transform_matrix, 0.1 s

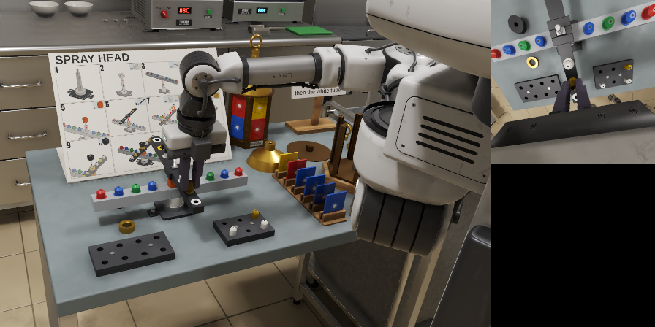R 662 -55 120, 9 -3 -100, -37 -93 -1, 13. Base. Camera 76 507 590, 56 -69 -46, -75 -66 9
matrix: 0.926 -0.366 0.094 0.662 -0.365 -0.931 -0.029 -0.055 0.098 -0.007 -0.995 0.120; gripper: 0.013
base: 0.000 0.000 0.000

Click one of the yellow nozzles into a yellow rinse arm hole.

matrix: 0.927 -0.364 0.088 0.661 -0.363 -0.931 -0.027 -0.055 0.092 -0.007 -0.996 0.117; gripper: 0.000
